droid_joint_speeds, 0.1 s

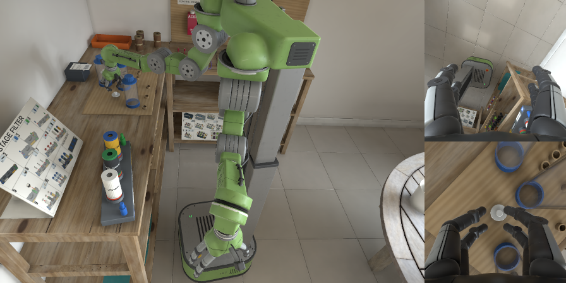R joints 39 24 46 17 12 -81 129, 543 -623 95, 15 -34 -93, -80 -60 9, 30, tips 18 -23 146, 18 23 146, -18 23 147, -18 -23 147. L joints 73 -43 96 65 105 165 -137, 180 509 222, 0 0 -100, 98 20 0, 126, tips 18 74 147, 18 -74 147, -18 -74 147, -18 74 147. Torso joints 830. Base. Camera 324 814 965, -20 -70 -68, -98 21 8

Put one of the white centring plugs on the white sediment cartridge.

[0.11, 0.27, -0.39, -0.08, -0.23, 0.38, 0.47, 0.76, 0.000, 0.000, 0.000, 0.000, 0.000, 0.000, 0.000, 0.000, 0.000, 0.000, 0.000, 0.000, 0.00, 0.00, 0.00, 0.00, 0.00, 0.00, 0.00, 0.00, 0.000, 0.000, 0.000, 0.000, 0.000, 0.000, 0.000, 0.000, 0.000, 0.000, 0.000, 0.000, 0.000, 0.000, 0.000, 0.00]
